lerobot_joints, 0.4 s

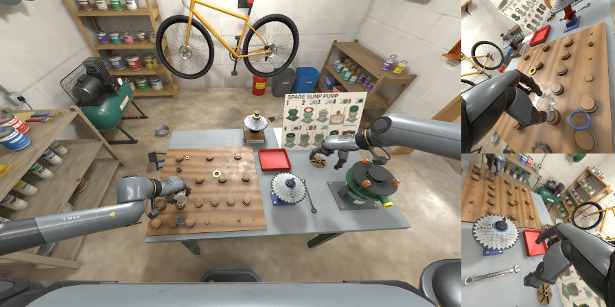R joints 58 100 -78 112 123 -36 -46, 503 -357 208, 0 -1 -100, 61 80 -1, 50, tips 16 1 124, 28 91 125, 6 44 75, -13 40 66. L joints 21 83 -69 128 23 -24 39, 414 204 82, 1 1 -100, -73 68 0, 19, tips 15 -23 123, 26 -74 125, 6 -44 65, -13 -42 57. Torso joints 797. Base. Head 0 50. Camera 126 0 707, 64 0 -77, 0 -100 0
{"right_j1.pos": 58.4, "right_j2.pos": 100.1, "right_j3.pos": -77.5, "right_j4.pos": 112.2, "right_j5.pos": 123.2, "right_j6.pos": -36.0, "right_j7.pos": -46.2, "right_grip.pos": 52, "right_thumb_x.pos": 16.4, "right_thumb_y.pos": 1.2, "right_thumb_z.pos": 123.9, "right_index_x.pos": 27.6, "right_index_y.pos": 91.2, "right_index_z.pos": 125.1, "right_middle_x.pos": 5.6, "right_middle_y.pos": 44.0, "right_middle_z.pos": 74.7, "right_ring_x.pos": -13.1, "right_ring_y.pos": 40.3, "right_ring_z.pos": 66.4, "left_j1.pos": 20.9, "left_j2.pos": 83.2, "left_j3.pos": -69.2, "left_j4.pos": 127.9, "left_j5.pos": 23.4, "left_j6.pos": -24.4, "left_j7.pos": 38.8, "left_grip.pos": 20, "left_thumb_x.pos": 15.1, "left_thumb_y.pos": -22.9, "left_thumb_z.pos": 123.4, "left_index_x.pos": 26.0, "left_index_y.pos": -73.5, "left_index_z.pos": 124.6, "left_middle_x.pos": 5.6, "left_middle_y.pos": -43.6, "left_middle_z.pos": 64.5, "left_ring_x.pos": -13.4, "left_ring_y.pos": -41.7, "left_ring_z.pos": 57.3, "t1.pos": 796.7, "forward.pos": 0.0, "left.pos": 0.0, "turn_left.pos": 0.0, "pan.pos": -0.1, "tilt.pos": 50.4}

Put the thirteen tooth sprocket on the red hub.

{"right_j1.pos": 58.3, "right_j2.pos": 100.0, "right_j3.pos": -77.6, "right_j4.pos": 112.2, "right_j5.pos": 123.2, "right_j6.pos": -35.9, "right_j7.pos": -46.3, "right_grip.pos": 52, "right_thumb_x.pos": 16.6, "right_thumb_y.pos": 1.9, "right_thumb_z.pos": 123.9, "right_index_x.pos": 27.5, "right_index_y.pos": 91.4, "right_index_z.pos": 125.1, "right_middle_x.pos": 5.6, "right_middle_y.pos": 44.0, "right_middle_z.pos": 74.8, "right_ring_x.pos": -13.2, "right_ring_y.pos": 40.3, "right_ring_z.pos": 66.5, "left_j1.pos": 24.9, "left_j2.pos": 76.6, "left_j3.pos": -69.5, "left_j4.pos": 131.9, "left_j5.pos": 20.9, "left_j6.pos": -34.6, "left_j7.pos": 43.2, "left_grip.pos": 5, "left_thumb_x.pos": 17.8, "left_thumb_y.pos": -35.9, "left_thumb_z.pos": 120.7, "left_index_x.pos": 24.9, "left_index_y.pos": -63.2, "left_index_z.pos": 122.3, "left_middle_x.pos": 5.6, "left_middle_y.pos": -44.6, "left_middle_z.pos": 63.9, "left_ring_x.pos": -13.4, "left_ring_y.pos": -42.2, "left_ring_z.pos": 56.9, "t1.pos": 797.6, "forward.pos": 0.0, "left.pos": 0.0, "turn_left.pos": 0.0, "pan.pos": -0.2, "tilt.pos": 50.4}
